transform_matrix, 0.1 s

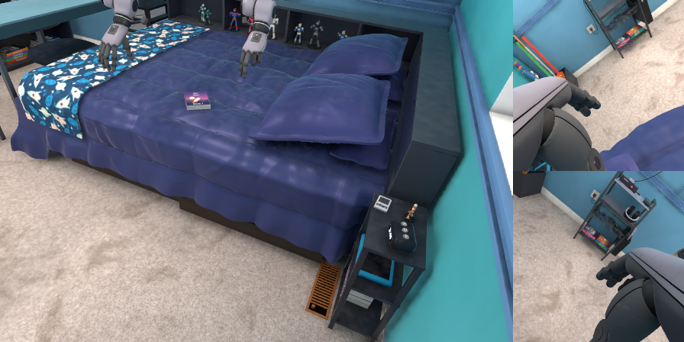R 618 -61 277, 0 0 -100, 100 0 0, 96, tips 15 -12 123, 26 105 124, 5 106 125, -16 106 122, -40 102 103. L 447 413 297, 0 0 -100, -100 0 0, 96, tips 15 12 123, 26 -105 124, 5 -106 125, -11 -40 67, -27 -37 60. Base. Camera 1627 868 810, -74 -24 -63, -36 93 7
right matrix: 0.000 1.000 -0.001 0.618 1.000 0.000 -0.001 -0.061 -0.001 -0.001 -1.000 0.277; gripper: 0.096; thumb: 0.015 -0.012 0.123; index: 0.026 0.105 0.124; middle: 0.005 0.106 0.125; ring: -0.016 0.106 0.122; little: -0.040 0.102 0.103
left matrix: 0.000 -1.000 -0.001 0.447 -1.000 0.000 0.000 0.413 0.000 0.001 -1.000 0.297; gripper: 0.096; thumb: 0.015 0.012 0.123; index: 0.026 -0.105 0.124; middle: 0.005 -0.106 0.125; ring: -0.011 -0.040 0.067; little: -0.027 -0.037 0.060
base: 0.000 0.000 0.000

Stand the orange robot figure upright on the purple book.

right matrix: -0.001 1.000 0.000 0.620 1.000 0.001 -0.001 -0.061 -0.001 0.000 -1.000 0.278
left matrix: 0.000 -1.000 0.000 0.449 -1.000 0.000 -0.001 0.413 0.001 0.000 -1.000 0.298; ring: -0.011 -0.040 0.066; little: -0.027 -0.038 0.060
base: 0.044 0.012 0.019
